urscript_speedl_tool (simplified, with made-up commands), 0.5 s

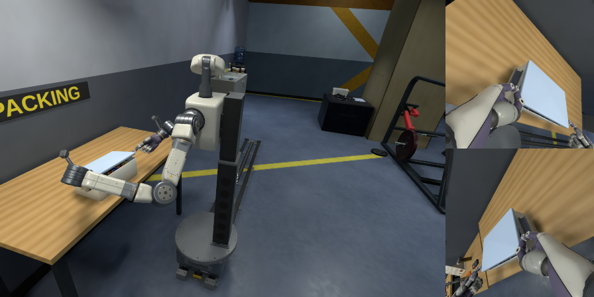R -428 599 1145, -35 11 -93, -63 70 32, 0, tips 32 78 94, 28 109 121, 6 41 64, -10 37 59, -22 37 54. L -524 599 878, 30 28 91, 73 -68 -3, 0, tips 33 -78 94, 29 -109 121, 5 -40 64, -10 -38 59, -22 -38 54. Base. Camera 767, 3 44 90, 100 -7 0

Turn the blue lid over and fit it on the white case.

right: speedl(in_tool([-0.039, 0.012, 0.003, 0.00, 0.00, 0.00]), a=5)
right: rq_move(255)
right: set_thumb([0.000, 0.000, 0.000])
right: set_index([-0.001, 0.000, 0.003])
right: set_middle([0.000, 0.000, 0.000])
right: set_ring([0.000, 0.000, 0.000])
right: set_little([0.000, 0.000, 0.000])
left: speedl(in_tool([-0.036, -0.011, 0.009, 0.00, 0.00, 0.00]), a=5)
left: rq_move(255)
left: set_thumb([0.000, 0.000, 0.000])
left: set_index([0.000, 0.000, 0.000])
left: set_middle([0.000, 0.000, 0.000])
left: set_ring([0.000, 0.000, 0.000])
left: set_little([0.000, 0.000, 0.000])
set_base([0.000, 0.000, 0.000])
